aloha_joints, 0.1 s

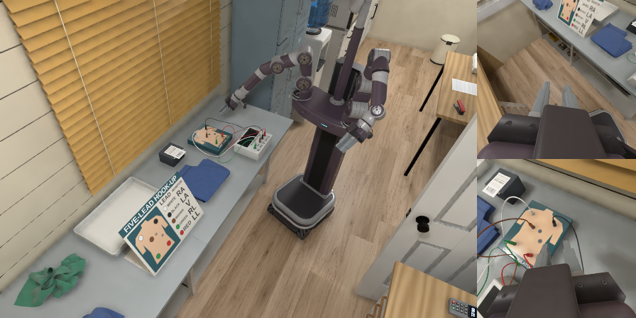R joints 52 9 96 38 102 15 -119, 409 -548 950, 58 -34 -74, -50 -86 0, 28. L joints 40 0 2 126 65 41 -120, 430 325 1255, 70 -18 -69, -45 -86 -24, 28. Torso joints 809. Base. Camera 1555 780 2253, -50 -50 -70, -73 68 4
[0.696, 0.008, 0.027, 2.199, 1.126, 0.711, -2.101, 0.30, 0.914, 0.157, 1.683, 0.661, 1.779, 0.261, -2.081, 0.30, 0.809, 0.000, 0.000, 0.000]

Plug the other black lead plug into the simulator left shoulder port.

[0.697, -0.023, 0.084, 2.167, 1.120, 0.715, -2.094, 0.30, 1.013, -0.143, 1.564, 1.155, 1.860, 0.333, -2.252, 0.30, 0.809, 0.000, 0.000, 0.000]
